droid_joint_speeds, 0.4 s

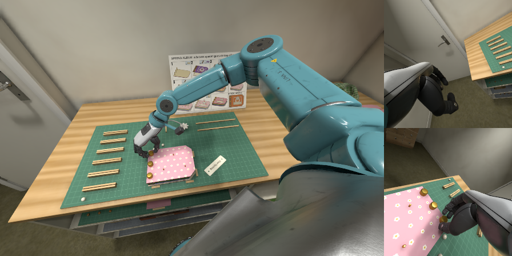R joints 105 38 -120 101 111 -30 -32, 477 -96 60, 0 0 -100, 20 98 0, 21, tips 15 29 125, 24 64 126, 6 65 126. L joints 60 109 -18 123 104 -78 27, 362 417 355, 0 0 -100, -100 0 0, 13, tips 17 -27 107, 17 -67 108, 6 -44 74. Torso joints 283. Base. Head -37 47. Camera 141 -48 518, 54 -41 -73, -60 -80 0

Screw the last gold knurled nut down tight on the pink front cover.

[-0.49, -0.16, 0.71, -0.61, 0.42, -1.08, -1.48, 0.78, 0.000, 0.000, 0.000, 0.000, 0.000, 0.000, 0.000, 0.000, 0.000, 0.00, 0.00, -0.01, 0.00, 0.00, 0.01, -0.01, 0.86, 0.000, 0.000, 0.000, 0.000, 0.000, 0.000, 0.000, 0.000, 0.000, 0.001, 0.000, 0.000, 0.000, 0.00, 0.00]
